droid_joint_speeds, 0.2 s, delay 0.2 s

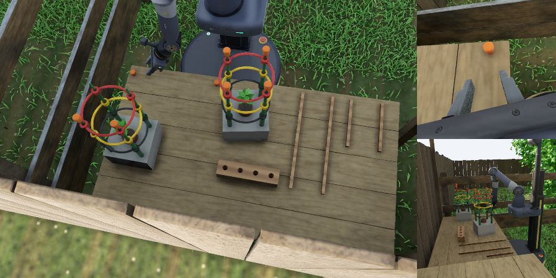R joints 32 59 117 -133 34 -5, 343 -286 721, 16 -58 -80, -96 -27 0, 44. Torso joints 469. Base. Camera 1077 239 2087, -31 -14 -94, -19 98 -8

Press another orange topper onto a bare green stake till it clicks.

[0.37, 0.06, -0.27, -0.17, -0.17, -0.23, 0.60, 0.000, 0.000, 0.000, 0.00]
